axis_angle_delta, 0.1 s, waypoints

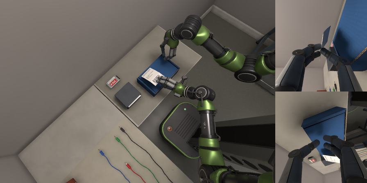R 526 -77 139, -7 30 -95, -95 26 15, 8, tips 0 -12 144, 12 14 145, -12 13 145. L 453 70 146, 97 23 -6, -6 -1 -100, 0, tips 0 6 144, 12 -7 146, -12 -7 146. Base. Camera 353 338 847, 21 -19 -96, -75 -66 -3

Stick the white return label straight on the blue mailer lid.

right position: 0.0 0.1 0.0; rotation: -0.61 -0.01 -0.79 0.3; gripper: 1.1; thumb: 0.0 -0.2 0.2; index: 0.0 0.0 0.1; middle: 0.0 0.1 0.1
left position: 0.5 -4.3 -0.2; rotation: -0.22 0.92 -0.33 2.8; thumb: 0.0 -0.6 -0.3; index: 0.0 0.5 -0.2; middle: 0.0 0.5 -0.2
base: 0.0 0.1 0.0
